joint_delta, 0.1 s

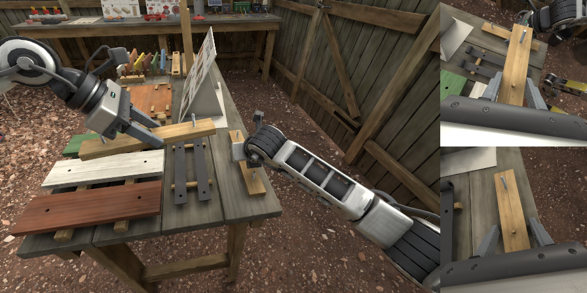R joints 51 11 -63 87 -156 73 42, 551 34 17, 59 23 -78, 37 -93 0, 60. L joints 104 81 -97 124 -71 57 -21, 405 220 184, 32 -55 -77, -87 -50 0, 44. Torso joints 315. Base. Head 12 42. Camera 122 18 435, 73 16 -67, 21 -98 0

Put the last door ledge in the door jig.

R500500500500500500500460 L500500500500500500500490 B500500500
